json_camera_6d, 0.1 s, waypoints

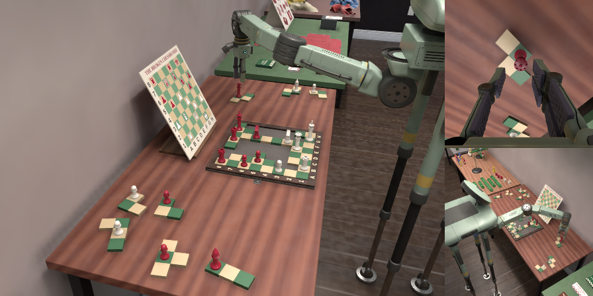R 80 -316 1693, -1 85 52, -30 -50 81, 40. Base. Camera 731, 1 -85 -53
{"arm": {"position": [0.080, -0.316, 1.693], "rotation": [-0.953, 0.154, -0.262, -0.304, -0.499, 0.812], "gripper": 0.040}, "base": [0.000, 0.000, 0.000]}

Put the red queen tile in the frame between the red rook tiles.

{"arm": {"position": [0.079, -0.316, 1.695], "rotation": [-0.949, 0.158, -0.271, -0.314, -0.504, 0.805], "gripper": 0.040}, "base": [0.000, 0.000, 0.000]}
